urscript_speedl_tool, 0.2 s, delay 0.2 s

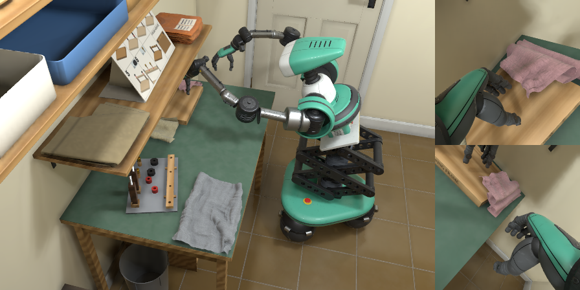R 36 1204 1933, -4 100 -1, -100 -4 1, 65, tips 15 7 125, 21 86 125, 4 87 125, -12 87 121, -28 90 109. L -176 1216 1751, -4 100 2, 84 4 -54, 58, tips 14 -8 127, 23 -82 129, 3 -80 129, -14 -82 125, -31 -83 111. Base. Camera 1286, 0 67 74, 100 0 0

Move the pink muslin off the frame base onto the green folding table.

speedl(in_tool([0.000, 0.000, 0.000, 0.00, 0.00, 0.00]), a=5) # right
rq_move(83) # right
set_thumb([0.000, 0.000, 0.000]) # right
set_index([0.000, 0.000, 0.000]) # right
set_middle([0.000, 0.000, 0.000]) # right
set_ring([0.000, 0.000, 0.000]) # right
set_little([0.000, 0.000, 0.000]) # right
speedl(in_tool([0.006, -0.008, -0.002, 0.00, 0.00, -0.02]), a=5) # left
rq_move(11) # left
set_thumb([0.000, 0.000, 0.000]) # left
set_index([-0.002, -0.010, -0.004]) # left
set_middle([0.000, -0.009, -0.002]) # left
set_ring([0.000, 0.000, 0.000]) # left
set_little([0.004, -0.010, -0.003]) # left
set_base([0.000, 0.000, 0.00])
